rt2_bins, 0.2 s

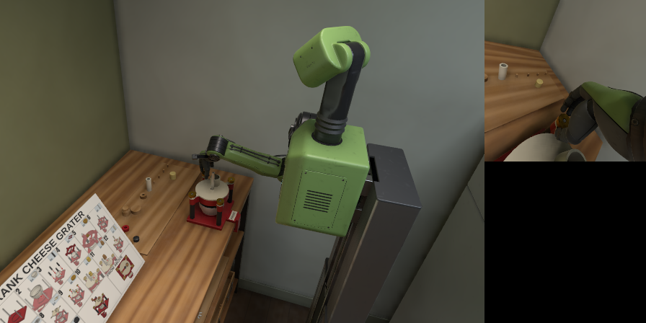R 448 -410 999, 2 -3 -100, 48 -87 3, 34, tips 16 23 124, 23 72 125, 7 72 125, -10 40 66. Base. Camera 125 710 1849, 13 -82 -56, -97 -21 9

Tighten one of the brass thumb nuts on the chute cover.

0 128 129 128 122 140 149 150 127 127 128 128 128 128 128 128 128 128 128 128 128 128 128
